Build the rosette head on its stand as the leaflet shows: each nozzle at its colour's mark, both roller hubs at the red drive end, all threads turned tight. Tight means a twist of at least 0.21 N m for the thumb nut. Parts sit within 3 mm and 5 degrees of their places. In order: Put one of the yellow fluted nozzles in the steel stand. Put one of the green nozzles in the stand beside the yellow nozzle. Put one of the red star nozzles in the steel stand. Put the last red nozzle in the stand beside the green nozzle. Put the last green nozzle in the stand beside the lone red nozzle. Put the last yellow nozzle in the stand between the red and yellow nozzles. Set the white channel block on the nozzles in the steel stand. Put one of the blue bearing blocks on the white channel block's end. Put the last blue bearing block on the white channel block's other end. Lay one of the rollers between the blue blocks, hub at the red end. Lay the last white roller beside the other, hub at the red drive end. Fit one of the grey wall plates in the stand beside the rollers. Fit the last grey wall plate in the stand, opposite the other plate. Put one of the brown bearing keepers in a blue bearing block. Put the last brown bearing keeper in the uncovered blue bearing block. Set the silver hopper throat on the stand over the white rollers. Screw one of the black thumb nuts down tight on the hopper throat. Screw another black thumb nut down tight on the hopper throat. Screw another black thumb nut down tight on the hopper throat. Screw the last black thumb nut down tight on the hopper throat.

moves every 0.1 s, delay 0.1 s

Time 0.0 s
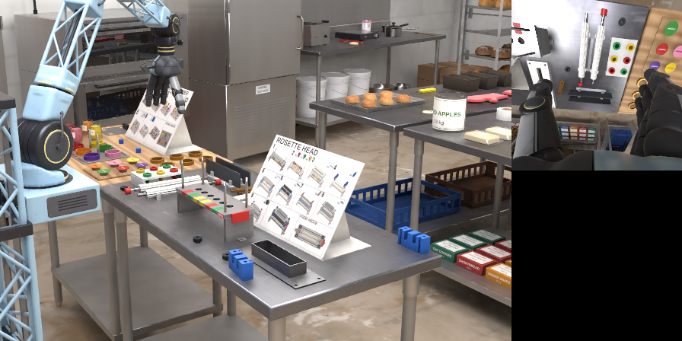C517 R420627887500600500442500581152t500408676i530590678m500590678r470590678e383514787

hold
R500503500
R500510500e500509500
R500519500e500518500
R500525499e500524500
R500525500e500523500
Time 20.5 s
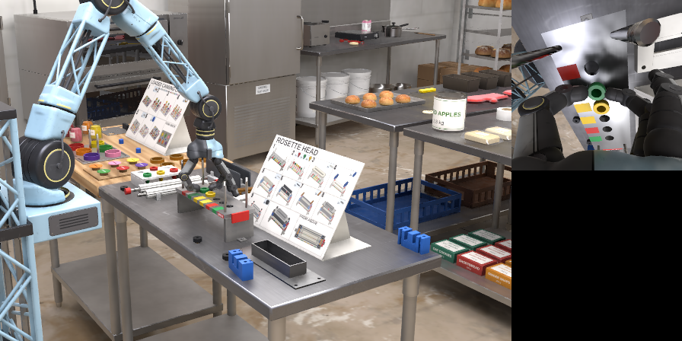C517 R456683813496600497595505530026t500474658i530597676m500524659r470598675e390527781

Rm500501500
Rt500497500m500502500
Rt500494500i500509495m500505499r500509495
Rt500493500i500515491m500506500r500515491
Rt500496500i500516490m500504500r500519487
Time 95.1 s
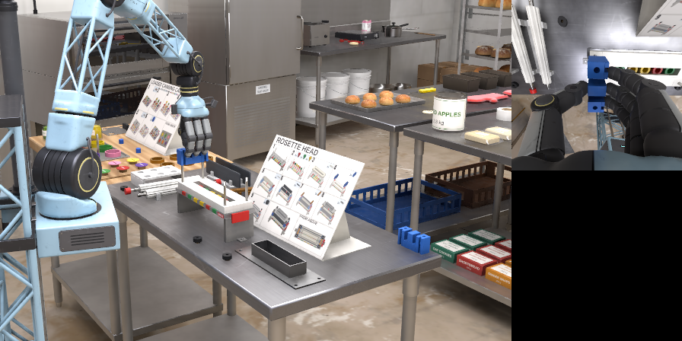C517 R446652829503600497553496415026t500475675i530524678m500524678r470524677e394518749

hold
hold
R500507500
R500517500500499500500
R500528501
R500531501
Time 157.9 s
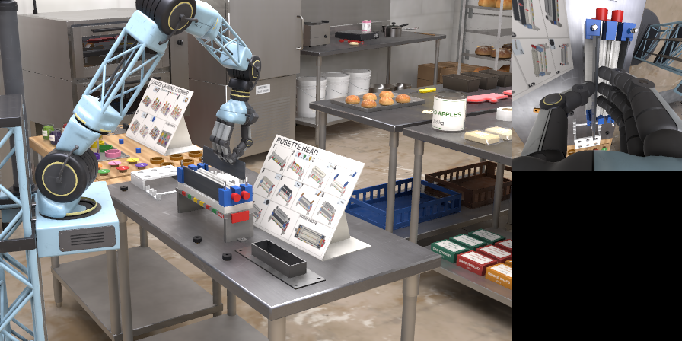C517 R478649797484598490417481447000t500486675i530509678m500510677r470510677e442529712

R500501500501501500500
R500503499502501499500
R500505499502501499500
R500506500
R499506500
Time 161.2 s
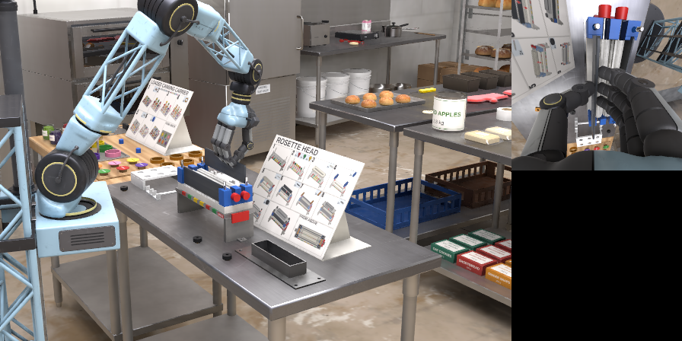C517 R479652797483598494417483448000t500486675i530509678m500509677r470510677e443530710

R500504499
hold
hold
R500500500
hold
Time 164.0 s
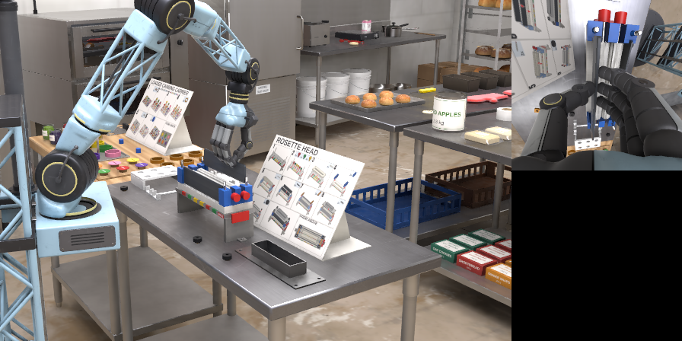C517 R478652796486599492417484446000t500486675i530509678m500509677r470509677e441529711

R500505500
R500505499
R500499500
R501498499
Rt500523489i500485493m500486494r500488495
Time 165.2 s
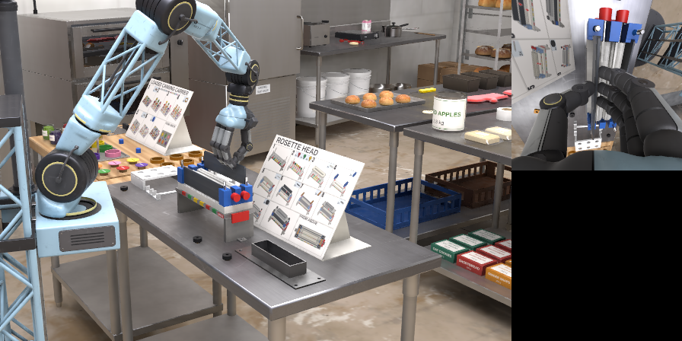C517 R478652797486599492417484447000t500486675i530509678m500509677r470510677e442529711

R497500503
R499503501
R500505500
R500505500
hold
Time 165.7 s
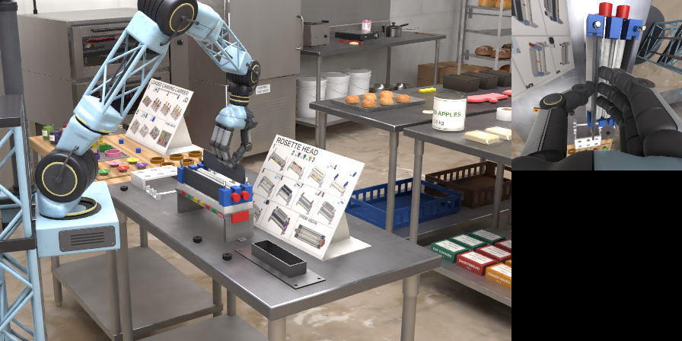C517 R478653797484599493417483447000t500486675i530509678m500509677r470510677e443530711

R500499500
hold
hold
R499499500
hold
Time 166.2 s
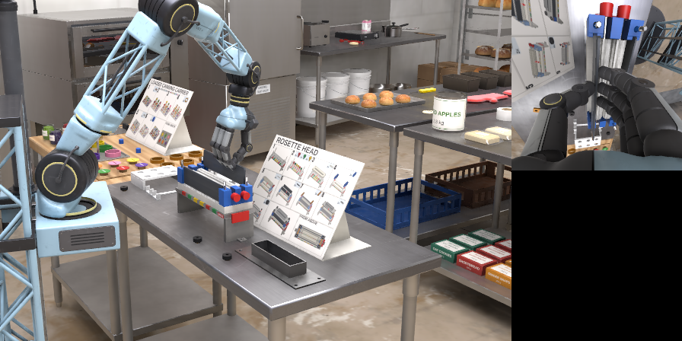C517 R478653797484599493417483446000t500486675i530509678m500509677r470510677e443530711

hold
hold
R500500499500500498500
R500500498
R500502498500500498500
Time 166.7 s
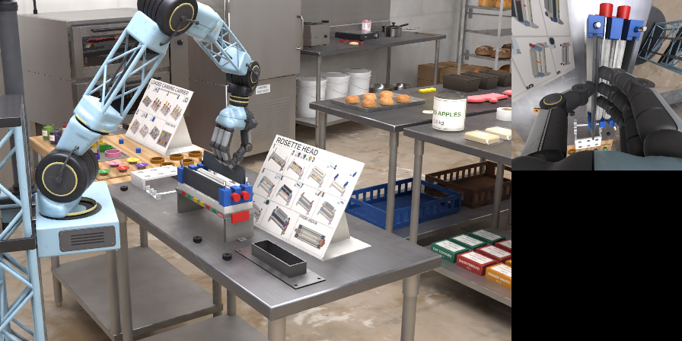C517 R478653797486599493417485447000t500486675i530509678m500509677r470510677e442529711

R501505499
R500506500
R499505500
R500503500
hold
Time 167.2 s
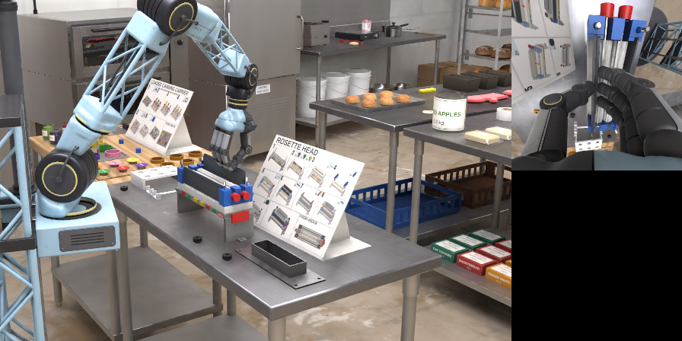C517 R478656797487599493417485447000t500486675i530509678m500509677r470510677e443530712

R500500499
hold
hold
hold
R500509500
R500518500
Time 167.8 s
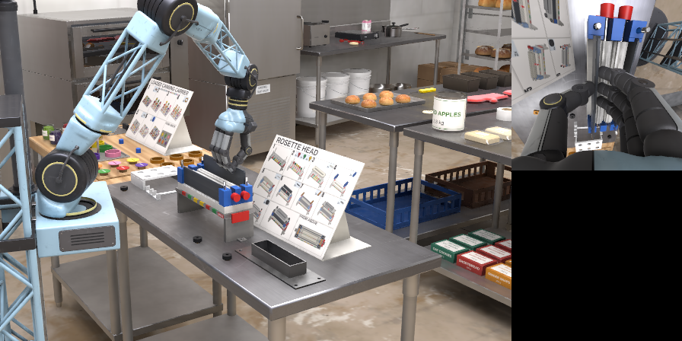C517 R478656797487599493417485447000t500486675i530509678m500509677r470510677e443530712

R501522500500500501500
R500517500t500517492i500489495m500489495r500491496
R500509500t500506498i500496499m500496499r500497499
R500503500t500499500i500501500m500501500r500501500
hold
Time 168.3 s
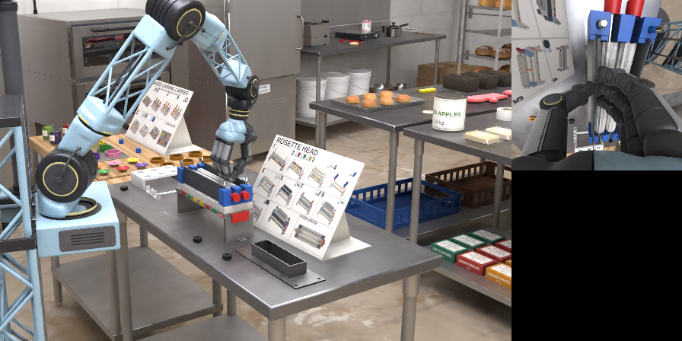C517 R478664797486599493417484447001t500485676i530510678m500510678r470510677e448533713

Rt500499500i500501500r500501500
Ri500501500m500501500
Rt500497500i500503500m500503500r500503500
Rt500496499i500504499m500504499r500504499
Ri500505499m500503499r500503499
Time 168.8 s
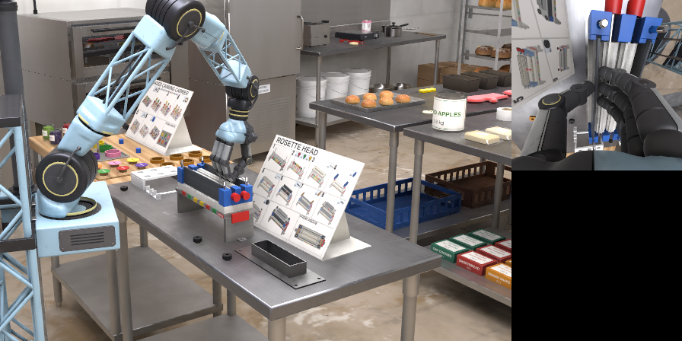C517 R478664797486599493417485447006t500483676i530511678m500512678r470513677e447533713

R499499500t500499500i500504500m500502500r500501500
R499490500t500501500i500504501
R500479501t500498500i500508501m500504501r500503501
R501469507501501499500t500494501i500509501m500508501r500508501
R502467517501502499500t500490501i500510501m500511501r500511501
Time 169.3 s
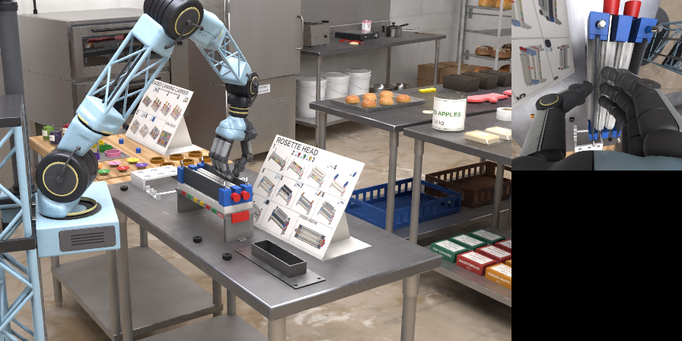C517 R478659797486599493417485447012t500480675i530519678m500516678r470516677e444530712

R504477537501504499500t500488500i500510500m500512500r500513500
R506489554500505499500t500487500i500511500m500512500r500513500
R506504565500506498500t500487500i500511500m500513500r500513500
R507514568501506497500t500487500i500512500m500513500r500513500
R506521568502507497500t500487500i500512500m500512500r500512500
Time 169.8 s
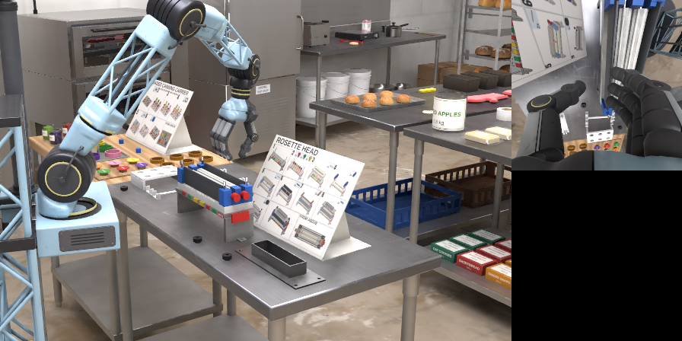C517 R481652820488599495412487453046t500464676i530534678m500534678r470534678e451538728

R507526568502508496500t500487500i500512500m500512500r500512500
R506530567502508496500t500487500i500512500m500512500r500512500
R506533566502507496500t500487500i500512500m500512500r500512500
R506538563502507496500t500487500i500512500m500512500r500512500
R506543560502507496500t500487500i500512500m500512500r500512500
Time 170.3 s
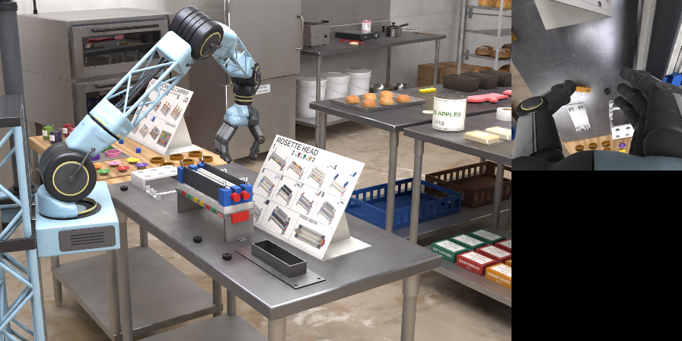C517 R485666853492600497407492465081t500447676i530551678m500551678r470552678e459556755

R505547551502506496500t500488500i500512500m500512500r500512500
R504549540502505496500t500488500i500512500m500512500r500512500
R503542524502504497500
R501530512
R501515503501501498500
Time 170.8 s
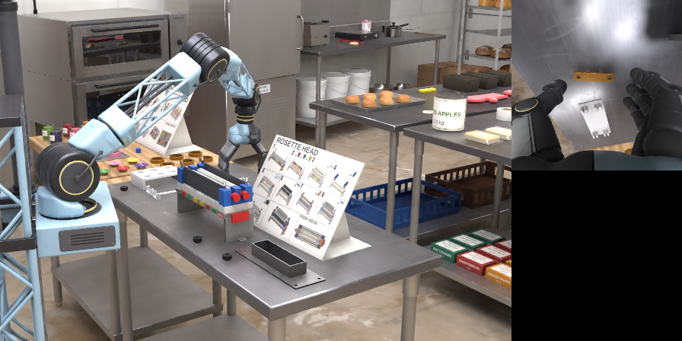C517 R487688874496600499404496473113t500431676i530568679m500568678r470568678e461573773

hold
hold
R501500499
hold
hold
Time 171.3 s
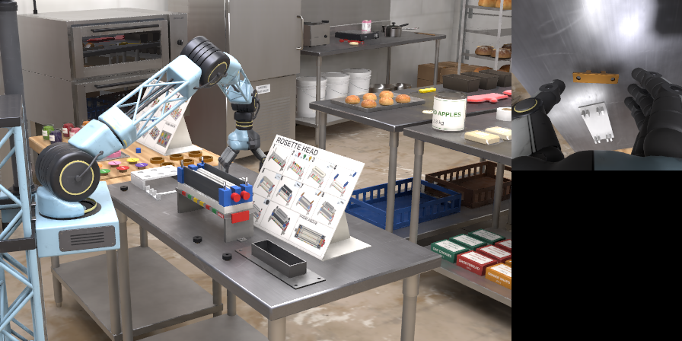C517 R487690874498600499404498474115t500430676i530568679m500568678r470568678e460573773

hold
Rt500496500i500508499m500503500r500508500
Rt500491502i500526496m500510501r500520497
Rt500486502i500539490m500517501r500537491
Rt500483500i500541484m500518499r500544483
Rt500488500i500532482m500512499r500535483
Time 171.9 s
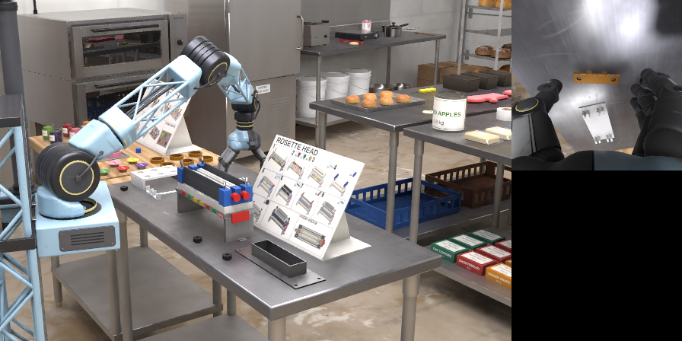C517 R487690874498600499404498474139t500419678i530598673m500582679r470595674e460573773

Ri500520487m500506499r500520487
Rt500495499r500509492
Ri500504497
Rt500499499m500498500
R500506500t500504499m500495500
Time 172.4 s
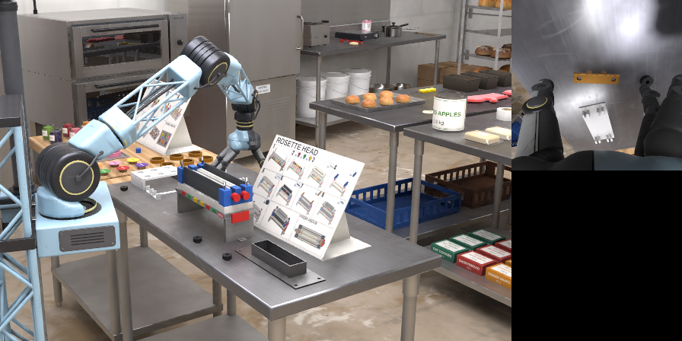C517 R487690874498600499404498474152t500408677i530624657m500591678r470623657e460573773

R500512500t500507499m500492500r500501500
R500519500t500510499m500490500
R501521499t500510499m500490500
R500518499t500509500m500489500
R500513500t500508500m500490500
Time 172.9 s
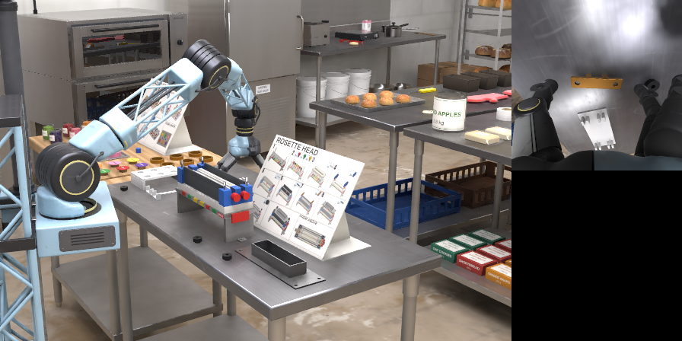C517 R487698874498600499404498474134t500420676i530624657m500577678r470625657e462577775

R500506500t500506500m500496500
Rt500506500m500496500
Rt500501501i500498501m500491501r500499501
Rt500496500i500501500m500500499r500499500
Rt500499499m500500499
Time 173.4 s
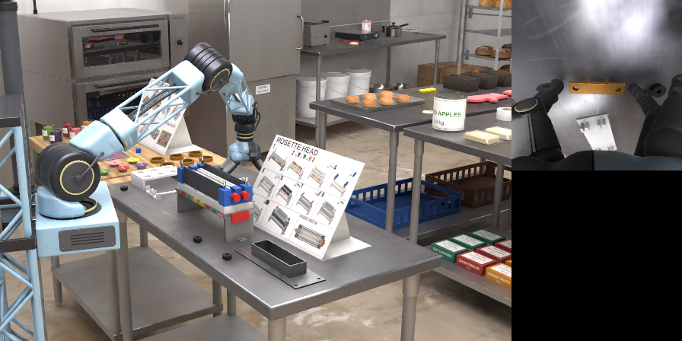C517 R487700874498600499404498474116t500427677i530623658m500566679r470624657e462578775

Rt500504499m500500499r500501499
Rt500508499m500494500
Rt500510499m500491500
Rt500511500m500489500
Rt500509500m500495500
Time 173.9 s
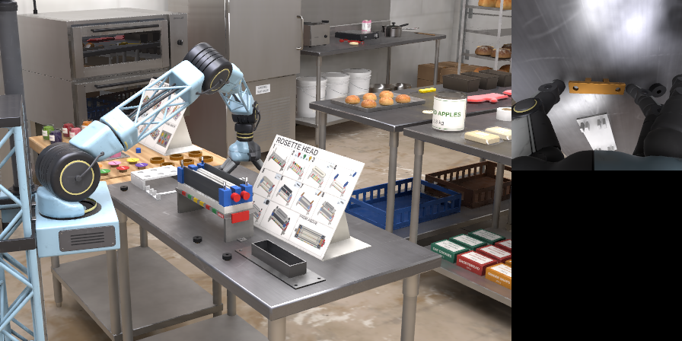C517 R487700874498600499404498474105t500433676i530625657m500562678r470623659e462578775

Rt500507500m500499500
Rt500498500m500496500
Rt500506501i500496504m500478499r500499501
Rt500518500i500493506m500462495r500496504
Rt500527499m500456492r500492507
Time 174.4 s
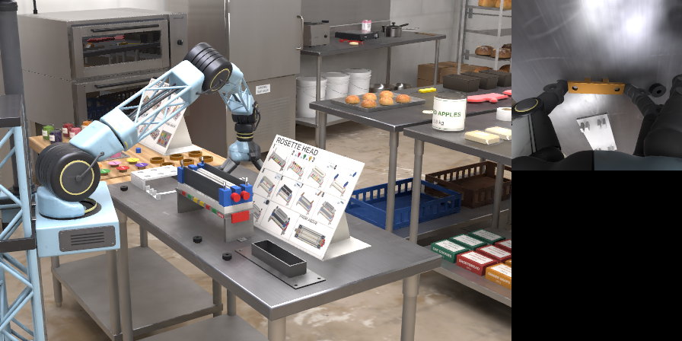C517 R487700874498600499404498474096t500437676i530624657m500556678r470623659e462578775

R500498500i500492506m500461493r500491507
R500493500t500531498i500492506m500460492r500492506
R500484500t500527498i500492506m500464493r500492506
R500473499500499500500t500524498i500492505m500467494r500492505
R498460498500498500500t500522499i500492505m500468495
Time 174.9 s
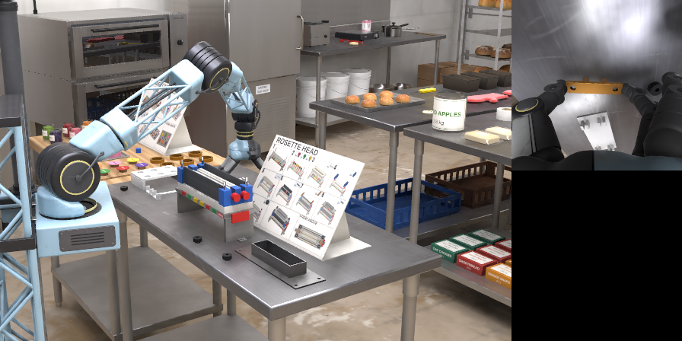C517 R487697874498600499404498474093t500437676i530611667m500553678r470611668e461575774

R496447495500497501500t500521499i500492505m500470495r500498502
R492438491500496501500i500492505m500471496r500496502
R488435486500494500500t500520500i500492504r500495503
R482437480500493500500r500495502
R475441474500493500500i500496502m500471496r500496502
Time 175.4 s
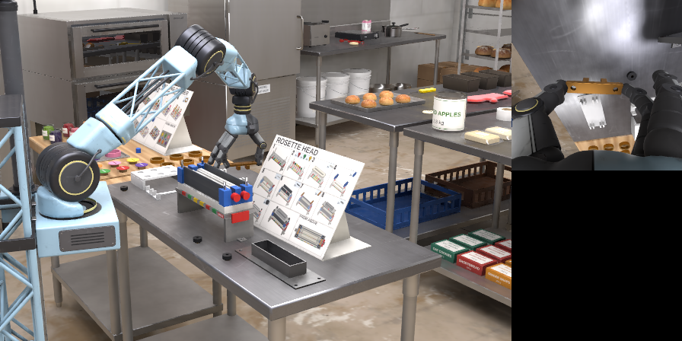C517 R484669870498600500406498466093t500437676i530599674m500554678r470603673e455558764

R470447467499494500500i500496502r500497501
R464455462499494501500r500495502e479459461
R461463457499493501500
R458473452499493501500t500523499i500499500m500468495r500496502
R455483451499493501500t500531497m500458491r500498501
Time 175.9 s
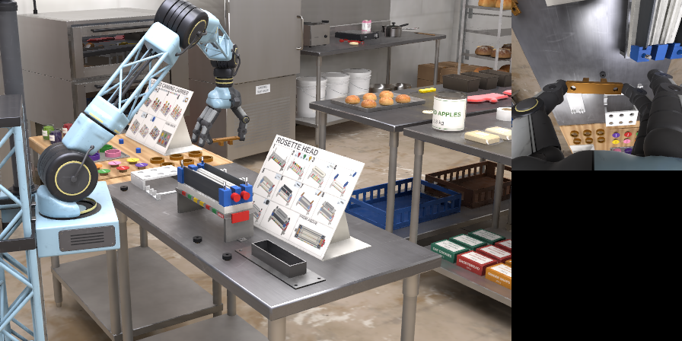C517 R467646853499600500410499456093t500437676i530595676m500554678r470596675e442536744

R453495451499494501500t500532497m500456490
R459507455499495501500t500532497m500455489
R467520464499496501500
R478527476499497501500
R489527488499498501500
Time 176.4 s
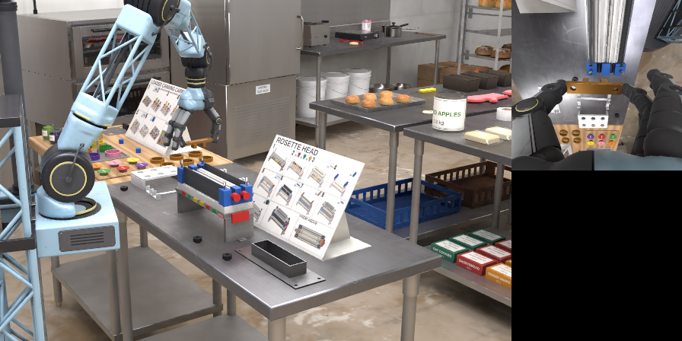C517 R447648832499600500415499448093t500437676i530595676m500553678r470595676e430525731

R496518495
R499509498
hold
hold
hold
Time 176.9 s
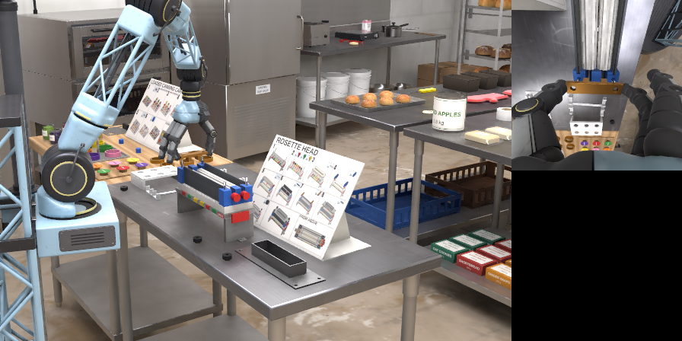C517 R445655830498600499415498447093t500437676i530595676m500553678r470595676e432526732

hold
R499501500
R498503499
R497504499
R498504499
R499505499
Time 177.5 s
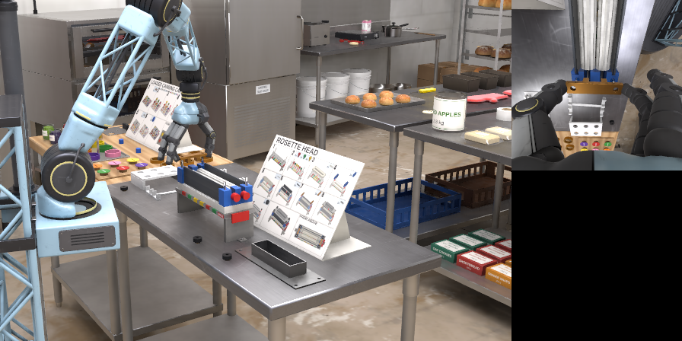C517 R444657829498600499415498447093t500437676i530595676m500553678r470595676e432526732

R500506499
R500506499
R500505500
R500505500
R500505500
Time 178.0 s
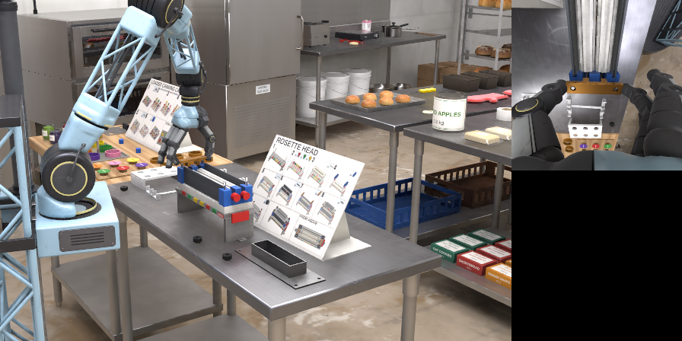C517 R444660829498600499415498447093t500437676i530595676m500553678r470595676e434528734

R500506500
R500506500
R500506500
R499505500
R499504500
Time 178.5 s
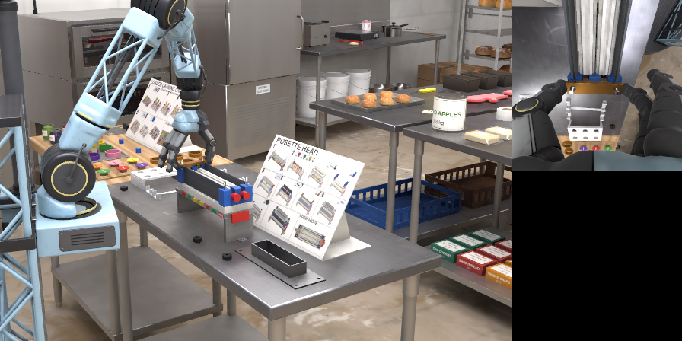C517 R444663829498600499415498447093t500437676i530595676m500553678r470595676e435529735

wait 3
Rt500525498m500464493
R500501500t500510500m500486499
Rt500499500m500500501
R500499500m500501500
R500491500t500499500
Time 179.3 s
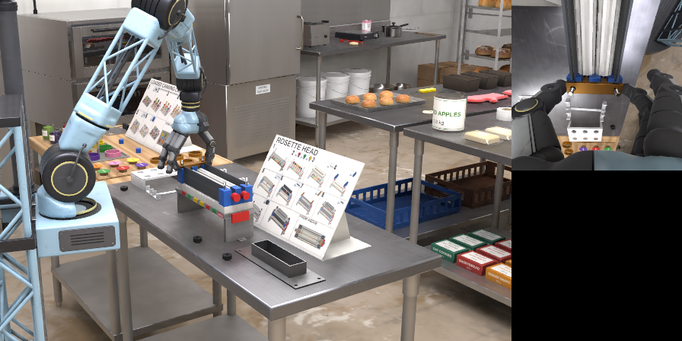C517 R444664829498600499415498447097t500435676i530595676m500555678r470595676e435529735

R501481500m500500499
R508473501t500498501m500501500
R519470502t500492501i500509496m500507500r500508496
R537470506t500491500i500517491m500511500r500517491
R551470508t500492500i500517491m500512500r500520488
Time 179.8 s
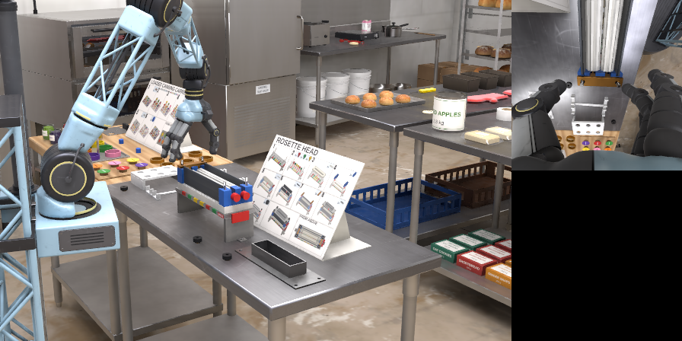C517 R451651831498600499415498447108t500429677i530602673m500561678r470602673e433527731

R562473510i500516489m500508500r500516489
R566476511t500498499i500514489r500514490
R568480511500502500500i500512491r500510492
R569483511500506499500t500502500r500507494
R570487511500512499500i500504497
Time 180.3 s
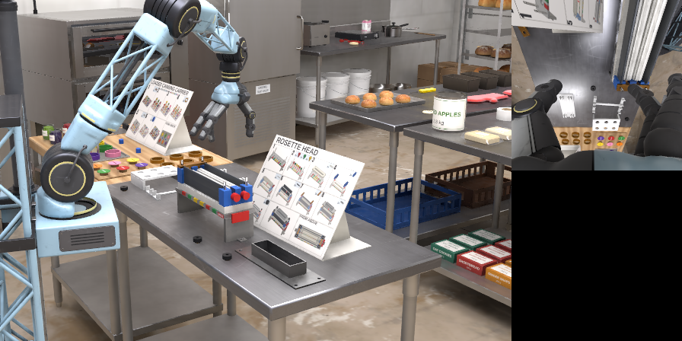C517 R484639835497600499414497449120t500425676i530623658m500568678r470622659e446535733

R569491512500518499500t500503500r500502498
R569497512500522499500t500503500
R569502512500525499500t500503500
R567510512500526499500
R564518511500527499500
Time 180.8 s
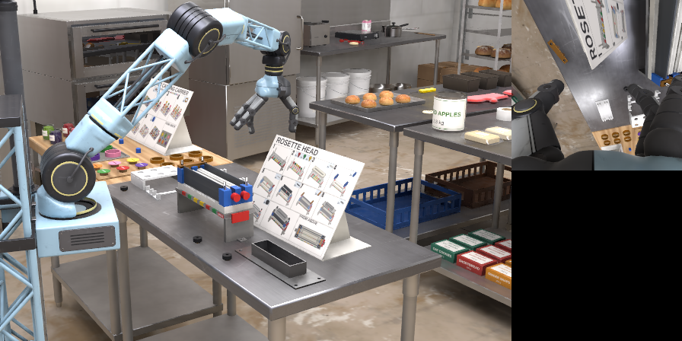C517 R518638841497600500401497484116t500429676i530624657m500568678r470624657e460551744

R560530510500528499500
R554539509500528498500
R545549508500528498500
R537556507500527498500
R527563505500526499500
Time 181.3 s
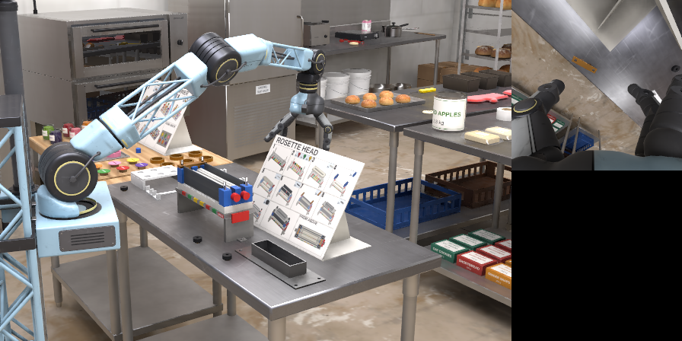C517 R541655844497600501404497528116t500429676i530624657m500568678r470624657e469568755

R520566504500524499500
R512564503500521499500
R507557502500517498500
R503544500501512499500
R501531500501508499500
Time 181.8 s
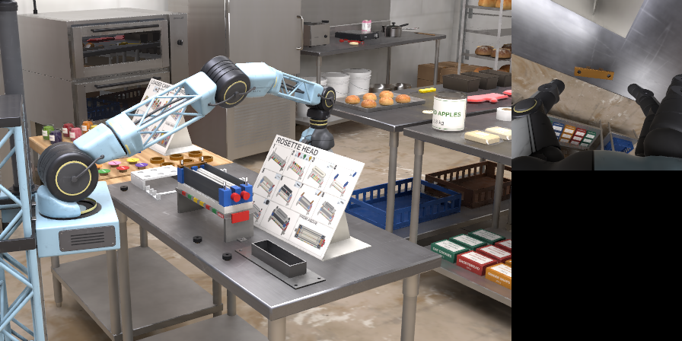C517 R549687846497600501421497561116t500429676i530624657m500568678r470624657e476587762

R501515500
hold
hold
hold
R500506499500501500500
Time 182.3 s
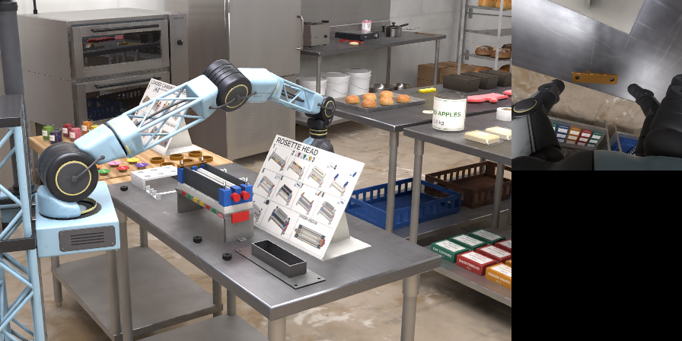C517 R549690846498600502423497564116t500429676i530624657m500568678r470624657e476588763

R501514498500502500500e504507498
R501521498500502500500e506511499
R501522498
R500517500500501500500
R500511500
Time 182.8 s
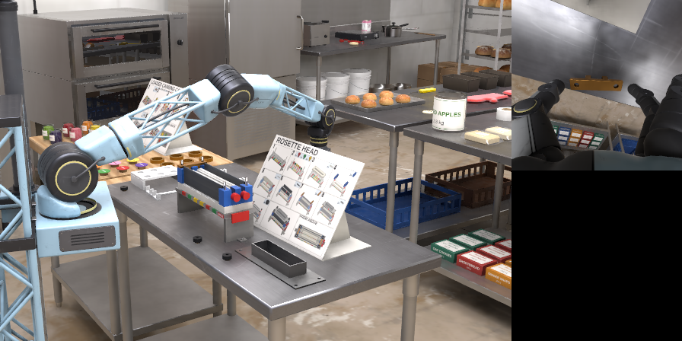C517 R550698845498600502425497566116t500429676i530624657m500568678r470624657e478591762

R500505500
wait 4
Rm500499500
Rt500504500m500495500
Rt500508500m500492500
Rt500511500m500489500
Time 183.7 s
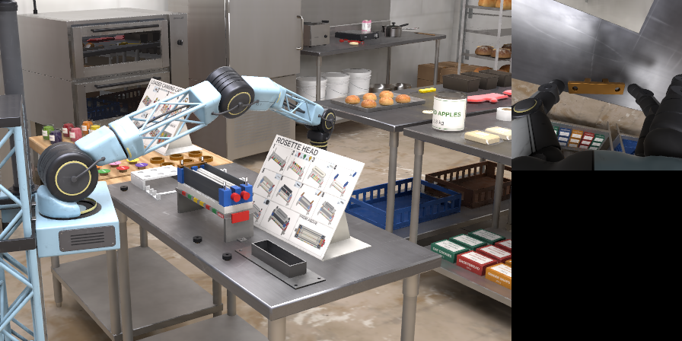C517 R550700845498600502425497566112t500430676i530624657m500566678r470624657e478593763

Rt500510500m500489500
Rt500507500m500495500
Rt500496500m500499500
Rt500504501i500498501m500483500r500497503
Rt500516500i500495504m500466496r500495505
